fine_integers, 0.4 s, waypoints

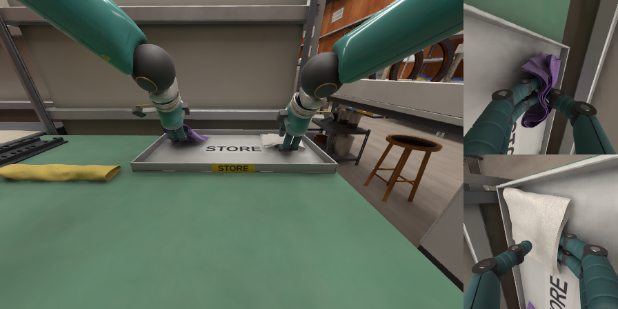R 675 -159 32, 67 0 -75, -75 0 -67, 24, tips 0 -21 145, 12 20 147, -12 20 146. L 683 154 55, 71 9 -69, 69 9 72, 0, tips 0 10 147, 12 -5 148, -12 -6 147. Base. Head 0 26. Camera 200 0 210, 90 0 -44, 0 -100 0
67509,-15854,3234,-18020,17935,-6848,2410,0,-2123,14526,1152,2022,14664,-1151,1972,14635,68269,15375,5487,16443,18788,7961,0,0,961,14654,1151,-456,14819,-1152,-593,14688,0,0,0,-24,4508

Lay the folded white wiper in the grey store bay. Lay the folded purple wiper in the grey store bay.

66181,-15841,3334,-18017,17934,-6852,2480,0,-2214,14498,1151,2062,14676,-1152,2057,14630,69101,15797,6666,16167,18438,8371,0,0,-416,14058,1151,748,14302,-1152,305,14291,-6,0,0,-28,4514
